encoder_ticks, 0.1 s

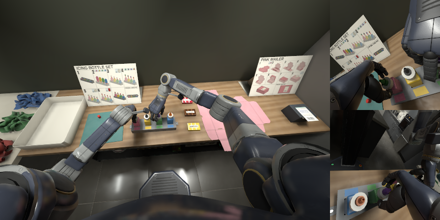R joints 7 65 -76 49 99 -89 -100, 473 8 117, 0 0 -100, -74 67 0, 41, tips 15 18 125, 24 75 125, 6 74 125, -10 40 66, -21 39 60. L joints 56 37 -91 108 8 -81 54, 474 157 118, 0 -1 -100, -99 -16 0, 41, tips 15 -19 124, 24 -75 126, 6 -75 126, -10 -40 66, -22 -39 59. Torso joints 719. Base. Camera 106 -5 710, 57 -4 -82, -7 -100 0
2132,2789,1184,2603,3175,1030,905,41,15,18,125,24,75,125,6,74,125,-10,40,66,-21,39,60,2681,2464,1018,3275,2141,1123,2659,41,15,-19,124,24,-75,126,6,-75,126,-10,-40,66,-22,-39,59,719,0,0,2048

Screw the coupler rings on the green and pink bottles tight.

2103,2803,1179,2564,3183,999,845,41,15,18,125,24,75,125,6,75,125,-10,40,66,-22,39,59,2648,2445,1033,3270,2092,1073,2720,41,15,-19,124,24,-75,126,6,-75,126,-10,-40,65,-22,-39,59,720,0,0,2048
